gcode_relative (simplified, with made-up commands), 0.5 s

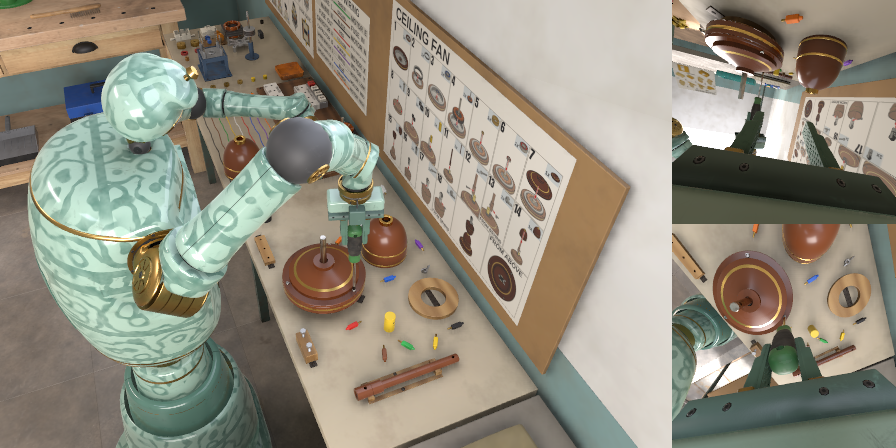R 445 -110 230, 0 -2 -100, 96 -29 0, 31. L 500 178 184, 10 -95 -30, 99 10 0, 55. Base. Camera 104 -901 1103, 25 67 -70, 93 -36 -1

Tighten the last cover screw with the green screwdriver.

T1 G91 G1 X-0.9 Y0.4 Z10.0 A0.0 B0.2 C10.5 S21.5
M100 (base) 0.1 -0.2 0.0
